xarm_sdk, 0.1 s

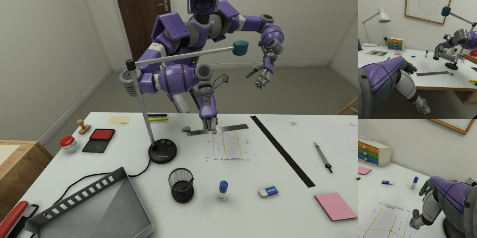R 520 -319 129, 31 4 -95, 62 -77 17, 27, tips 16 18 106, 16 77 108, 7 43 74, -10 40 66. L 405 92 140, -30 -65 -70, -83 54 -15, 96, tips 15 12 123, 21 -106 124, 4 -106 125, -13 -107 122. Camera 817 -687 602, -62 42 -66, 61 78 -8
right.set_servo_cartesian([519.7, -319.1, 128.9, 169.9, -15.4, 41.4])
right.set_gripper_position(241)
right.move_thumb(15.8, 17.7, 106.3)
right.move_index(16.4, 76.5, 107.8)
right.move_middle(6.6, 43.4, 74.0)
right.move_ring(-10.0, 40.5, 66.0)
left.set_servo_cartesian([405.0, 91.6, 140.3, -168.2, -44.5, -131.2])
left.set_gripper_position(850)
left.move_thumb(15.1, 12.0, 123.1)
left.move_index(21.1, -105.7, 124.2)
left.move_middle(4.0, -106.3, 125.3)
left.move_ring(-12.5, -106.8, 121.6)

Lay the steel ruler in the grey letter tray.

right.set_servo_cartesian([498.0, -286.1, 109.8, 173.3, -9.2, 46.9])
right.set_gripper_position(247)
right.move_thumb(15.7, 17.2, 105.9)
right.move_index(16.5, 76.6, 107.4)
right.move_middle(6.6, 43.5, 74.1)
right.move_ring(-10.0, 40.5, 66.1)
left.set_servo_cartesian([405.0, 91.7, 140.5, -168.2, -44.6, -131.2])
